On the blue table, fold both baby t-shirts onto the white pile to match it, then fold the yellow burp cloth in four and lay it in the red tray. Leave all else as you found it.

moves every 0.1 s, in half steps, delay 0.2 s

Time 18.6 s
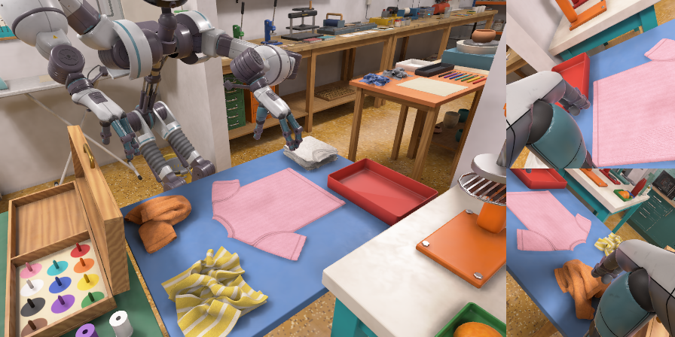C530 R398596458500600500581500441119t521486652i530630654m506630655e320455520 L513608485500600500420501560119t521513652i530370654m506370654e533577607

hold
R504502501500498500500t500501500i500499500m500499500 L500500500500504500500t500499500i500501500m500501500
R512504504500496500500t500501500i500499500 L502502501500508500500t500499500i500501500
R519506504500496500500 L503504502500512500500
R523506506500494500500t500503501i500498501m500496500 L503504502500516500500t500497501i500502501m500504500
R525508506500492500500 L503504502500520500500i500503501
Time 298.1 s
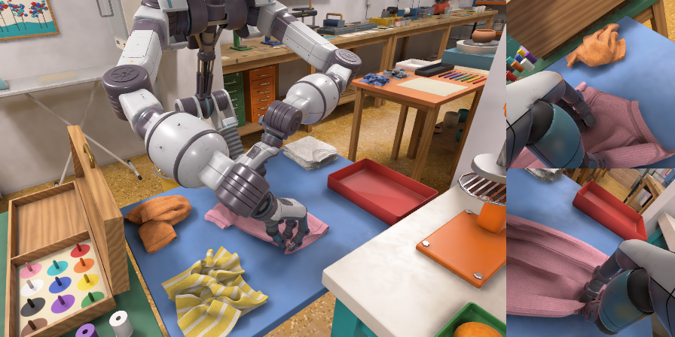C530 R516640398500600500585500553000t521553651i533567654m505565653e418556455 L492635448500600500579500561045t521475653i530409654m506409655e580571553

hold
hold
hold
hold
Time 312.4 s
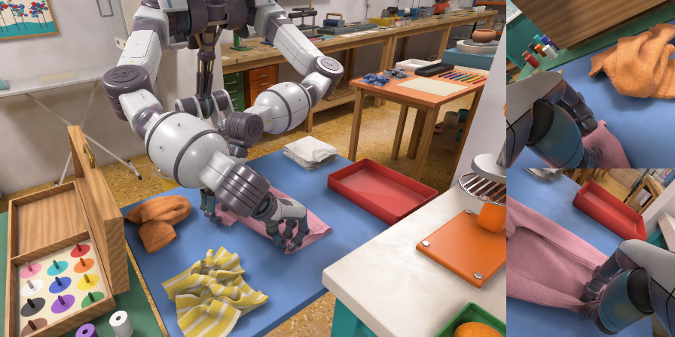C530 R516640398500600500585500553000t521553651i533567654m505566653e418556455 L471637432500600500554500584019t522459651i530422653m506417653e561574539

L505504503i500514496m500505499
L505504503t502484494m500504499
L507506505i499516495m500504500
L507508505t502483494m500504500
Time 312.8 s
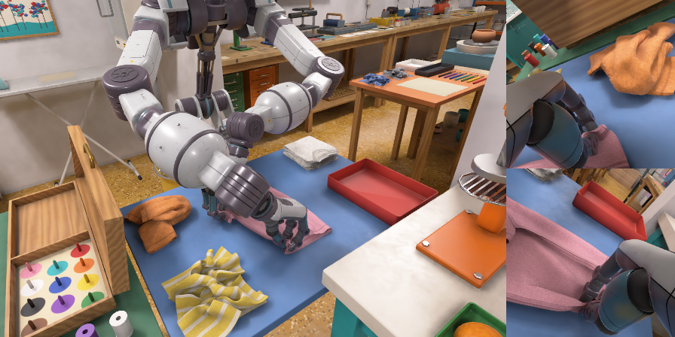C530 R516640398500600500585500553000t521553651i533567654m505566653e418556455 L471638433500600500554500584000t523446647i530427652m506428651e562574540

L507508505t502484494i499517494m501504500
L507508505t502482493i500519494m501505499
L504508505t502481492i500520493
L504508505t503479491i500521492m500506498
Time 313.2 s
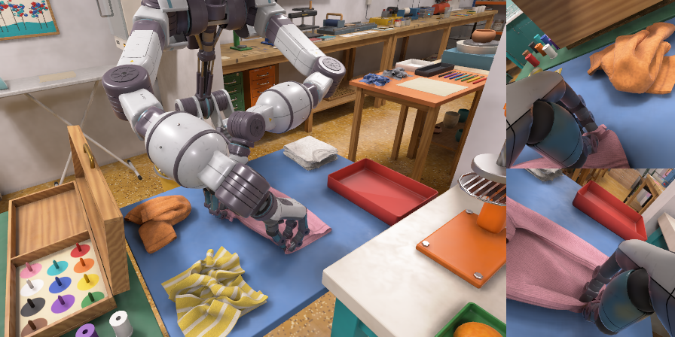C530 R516640398500600500585500553000t521553651i533567654m505566653e418556455 L472637434499600500554501584000t523446649i529427653m506430651e563575541

L505508506t503477490i499522491m500506498
L505508506m500506498
L505508506t503476489i499523491m500506498
Lt503476489
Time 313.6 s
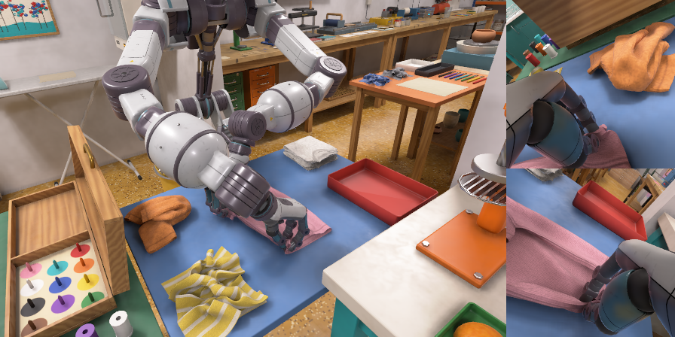C530 R516640398500600500585500553000t521553651i533567654m505566653e418556455 L473637435499600500554501584000t523446649i530428654m506432652e564575541

L503508502m500507497
Lt503475488i499524490
L502508501
hold
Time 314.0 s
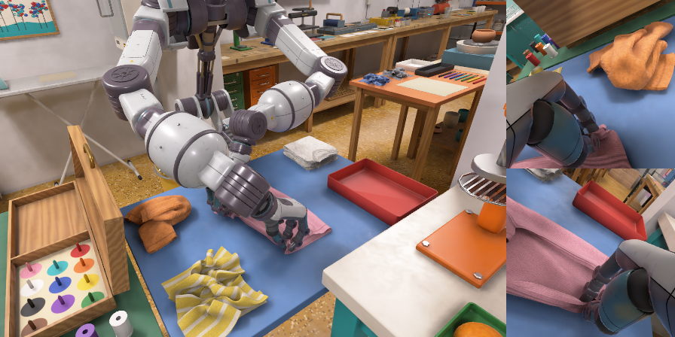C530 R516640398500600500585500553000t521553651i533567654m505566653e418556455 L473637436500600500554501584000t523447650i530428654m506433652e565575542

hold
hold
R501506498 L504498501501502498500
R501504498 L506490502501506498500
R500500500 L508480503500510500500t504474488
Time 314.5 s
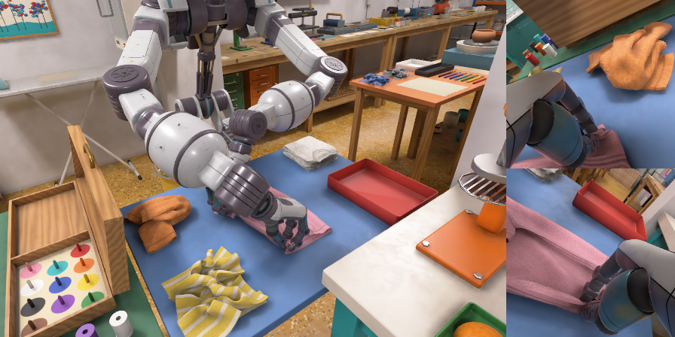C530 R516640398500600500585500553000t521553651i533567654m505566653e418556455 L473637436500600500554500584000t522447650i527428654m505433652e565575542

R500496500 L508472503502510501500i502525490
R502494501499500502500 L510472507500512500500
R502492501498500503500 L513476509498514503500m501507497
R503494502495500507500 L520478514497514505500
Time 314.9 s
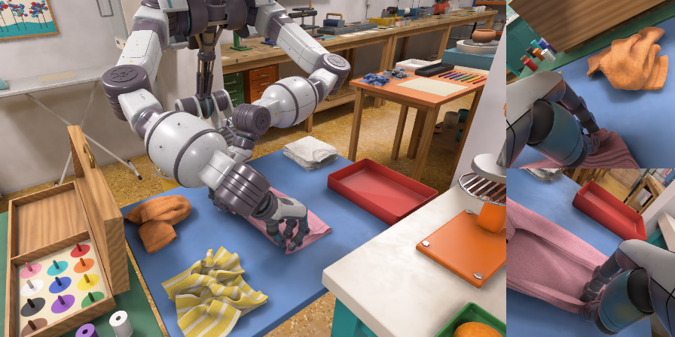C530 R516639398500600500585500553000t521553651i533567654m505566653e417556454 L475632437500600500559500580000t523446650i533429655m505433652e567572542

R505494503494500508500 L525480517497512508500t503475488i492519491
R505494503494500508500 L526484518496512509500m501508497
R503496502495502507500 L526490518494512508500e532498527
R503500502497500505500 L523492516495510507500i494520491
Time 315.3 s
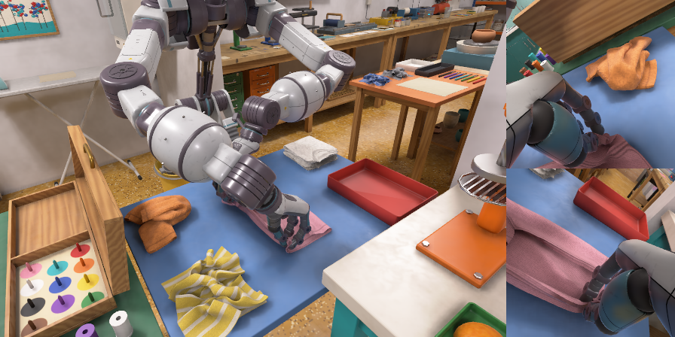C530 R516637399495600496585506553000t521553651i533567654m505566653e418554454 L479628440496600497567505574000t522445650i536433654m506433652e573570545

R502500501497500505500 L519494511498506503500
L510500507500504503500i494521490
R500500500 L503500502t504475488
Li496522490
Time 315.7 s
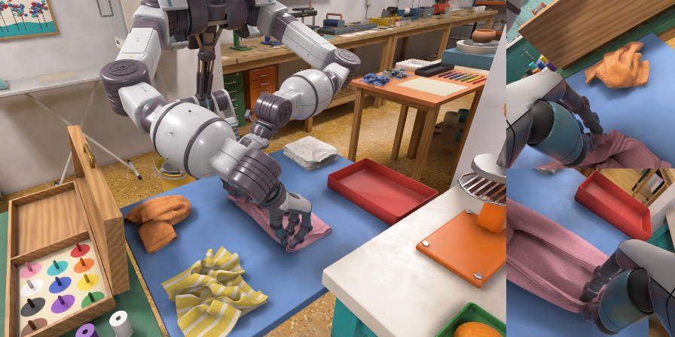C530 R517637399491599494585511552000t521553651i533567655m505566653e418552454 L484626443492600494571509570000t521445650i534432654m506433653e579570551

hold
Li503524490
hold
L499500502
